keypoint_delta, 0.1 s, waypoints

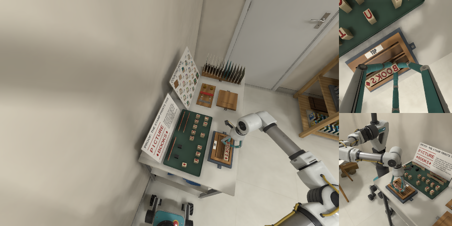R 372 885 345, 2 100 6, 99 -3 17, 23, tips 0 -19 200, 12 7 198, -17 11 200. Camera 937, 0 84 54, 100 1 0

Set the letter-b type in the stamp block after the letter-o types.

R499501500515499502487500497t500506499i499498499m506493498
